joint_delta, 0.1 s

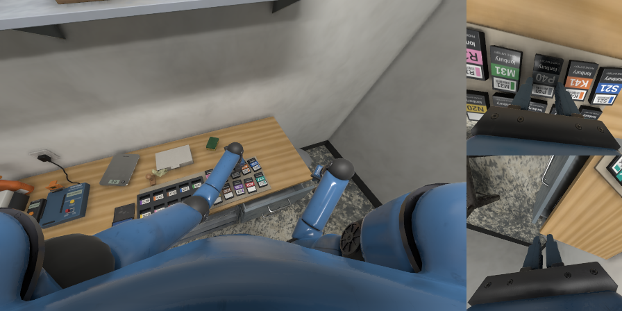R joints 34 -4 127 0 -105 0, 381 -421 183, 25 -16 -96, 56 83 0, 13. L joints -30 25 65 0 -89 -133, 515 -37 43, 0 0 -100, 29 -96 0, 45. Torso joints 757. Base. Camera 100 -4 869, 54 -3 -84, -6 -100 0

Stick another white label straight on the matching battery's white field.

L492486522500490508468 B500500500
